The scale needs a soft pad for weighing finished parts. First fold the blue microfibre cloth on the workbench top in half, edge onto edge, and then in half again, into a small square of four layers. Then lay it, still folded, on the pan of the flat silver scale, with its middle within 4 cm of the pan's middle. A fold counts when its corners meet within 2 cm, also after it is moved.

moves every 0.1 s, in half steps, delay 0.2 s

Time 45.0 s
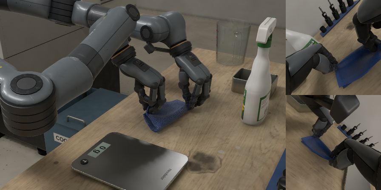C527 R501616477501600500591499459005t517537623i525559625m506558625r487540564e448574402 L532622492497600501426497567000t516462624i524446626m506445625r487452621e439571552

R501494496500490500500i500495498r500500497
R505486490500476500500t501509497r500500497
R509482482500468500500r500500497
R512482479500468500500
R508488487500478500500r500501497
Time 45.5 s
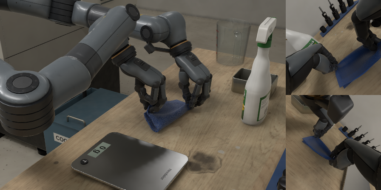C527 R502614476501600499595499470003t517538623i524558625m506557625r487541561e446571398 L532622492497600501426497567000t516462624i524446626m506445625r487452621e439571552

R503494495
hold
Rr500501499
R500500500
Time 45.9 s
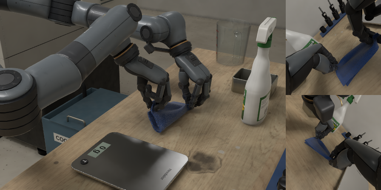C527 R504612473501600499599499483003t518538623i524558625m506557625r487541558e443569395 L532622492497600501426497567000t516462624i524446626m506445625r487452621e439571552

Rr500501499
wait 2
R499500503
R490508507
R481516512
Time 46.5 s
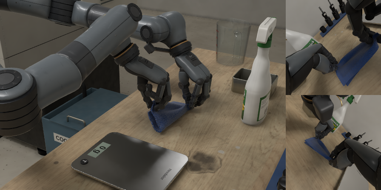C527 R504612473501600499599499483003t518538623i524558625m506557625r486543556e443569395 L532622492497600501426497567000t516462624i524446626m506445625r487452621e439571552

R479520513
R483520514
R490512509
R494504502
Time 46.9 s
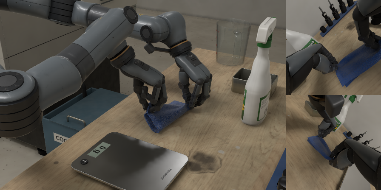C527 R501615475501600499598499483003t518538623i524558625m506557625r486543556e444570395 L532622492497600501426497567000t516462624i524446626m506445625r487452621e439571552

hold
hold
R500500500
Rt500510497i500494499m500495498
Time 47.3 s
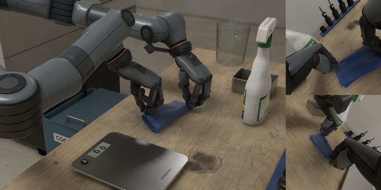C527 R499616476501600500598499483003t518538623i524558625m506557625r486543556e444571396 L532622492497600501426497567000t516462624i524446626m506445625r487452621e439571552

Rt502521492i499489496m500490495r500500502
Rt504532483i499482492m500484491
Rt505536481i498480491m500482490r500500501
Rr500500499
R500496500
R500492500
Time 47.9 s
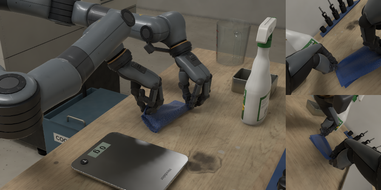C527 R499616476501600500598499483000t518540623i524558625m506555624r486543558e444571396 L532622492497600501426497567000t516462624i524446626m506445625r487452621e439571552

Rt505535480
hold
hold
R512488484501504502500 L500498494
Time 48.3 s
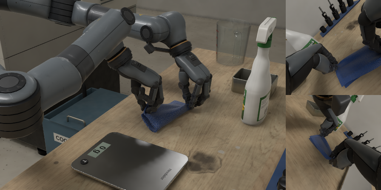C527 R499615476501600499598499483000t518540623i524558625m506555624r486543557e444570396 L532622492497600501426497567000t516462624i524446626m506445625r487452621e439571552

R527476464501506502500 L500496485
R537472451502506499500 L500496481
R541474445502506499500 L500496479
R544486446500506500500 L498498482
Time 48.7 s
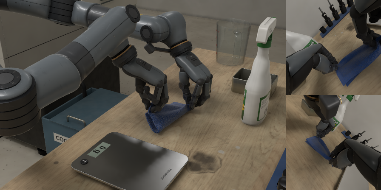C527 R503612471500600500598500480000t518540623i524558625m506555624r486543557e443569394 L532622490497600501426497567000t516462624i524446626m506445625r487452621e439571551

R539500456e488500489 L500500485
R516520476500502500500 L499504490
R488534495500502500500 L498504494
R473540508
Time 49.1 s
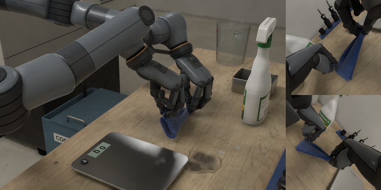C527 R512611461500600500597500477000t518540623i524558625m506555624r486543557e440566390 L532621486497600501426497567000t516462624i524446626m506445625r487452621e439570547

R471538513 L498500501
R473536515
R478532511
R483524507
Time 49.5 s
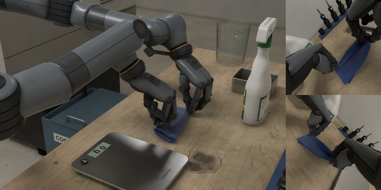C527 R507619463500600500597500476000t518540623i524558625m506555624r486543557e438568390 L532622486497600501426497567000t516462624i524446626m506445625r487452621e439570547

R489514506t504535481
R489506506499500498500t503526488i499485494m500488494r500499502
R487504504498500494500t500510496i499493498m500496498r500498506
R488502502t499492500i500505499m500507500r500498508
